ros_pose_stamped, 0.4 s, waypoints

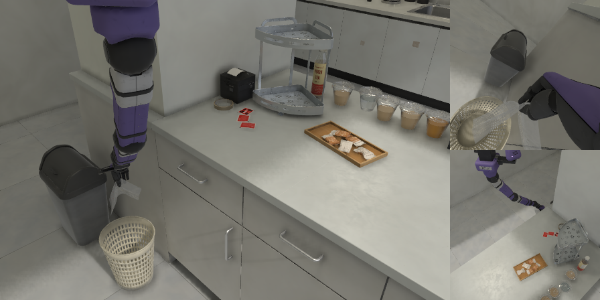R 446 307 582, 0 -1 -100, 83 55 0, 0, tips 13 45 123, 22 54 121, 3 54 124, -12 48 119, -28 50 106. Base. Camera -834 -323 1609, 84 11 -54, 13 -99 0
pose: {position: {x: 0.4463, y: 0.3072, z: 0.5818}, orientation: {x: 0.473, y: 0.881, z: -0.002, w: 0.002}}
gripper: {position: 0.0000}
thumb: {thumb_x: 0.0132, thumb_y: 0.0452, thumb_z: 0.1229}
index: {index_x: 0.0219, index_y: 0.0543, index_z: 0.1210}
middle: {middle_x: 0.0031, middle_y: 0.0544, middle_z: 0.1235}
ring: {ring_x: -0.0123, ring_y: 0.0479, ring_z: 0.1194}
little: {little_x: -0.0280, little_y: 0.0499, little_z: 0.1061}
base: {forward: 0.0000, left: 0.0000, turn_left: 0.000}

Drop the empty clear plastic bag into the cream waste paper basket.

pose: {position: {x: 0.4461, y: 0.3071, z: 0.4735}, orientation: {x: 0.473, y: 0.881, z: -0.002, w: 0.002}}
thumb: {thumb_x: 0.0176, thumb_y: 0.0668, thumb_z: 0.1121}
index: {index_x: 0.0205, index_y: 0.0434, index_z: 0.1172}
middle: {middle_x: 0.0041, middle_y: 0.0466, middle_z: 0.1201}
ring: {ring_x: -0.0123, ring_y: 0.0479, ring_z: 0.1193}
little: {little_x: -0.0279, little_y: 0.0498, little_z: 0.1062}
base: {forward: 0.0001, left: 0.0001, turn_left: 0.000}
